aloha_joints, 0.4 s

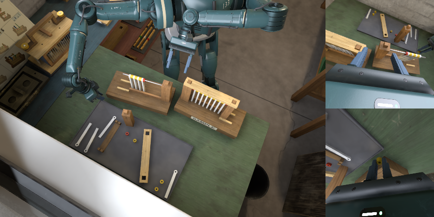R joints 44 100 -64 81 -59 81 47, 291 -575 909, -1 36 -93, -94 -31 -11, 14. L joints 118 -11 -89 109 -115 78 -82, 327 -202 1101, 63 -40 -66, -52 -85 2, 68. Torso joints 383. Base. Camera 825 -390 1907, -37 10 -92, 22 98 1
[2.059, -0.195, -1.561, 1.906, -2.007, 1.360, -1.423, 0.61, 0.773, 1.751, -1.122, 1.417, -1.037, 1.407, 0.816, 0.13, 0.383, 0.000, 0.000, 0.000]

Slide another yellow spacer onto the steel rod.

[2.059, -0.195, -1.561, 1.906, -2.007, 1.360, -1.423, 0.61, 0.809, 1.783, -1.187, 1.363, -0.781, 1.511, 0.515, 0.00, 0.383, 0.000, 0.000, 0.000]
